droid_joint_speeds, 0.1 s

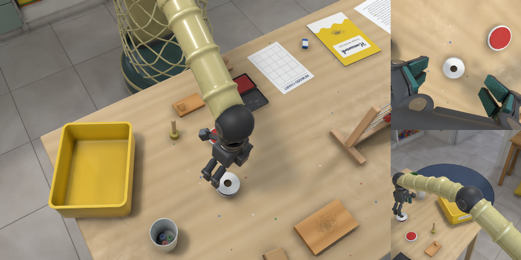R joints 110 8 4 44 -7 -66 -19, 1017 -322 840, -1 0 -100, -26 97 1, 112. Torso joints 551. Camera 1338 -617 1743, -44 27 -86, 51 86 0

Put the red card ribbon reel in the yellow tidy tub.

[-0.10, 0.00, 0.00, -0.15, -0.01, -0.06, -0.03, 0.00, -0.001]
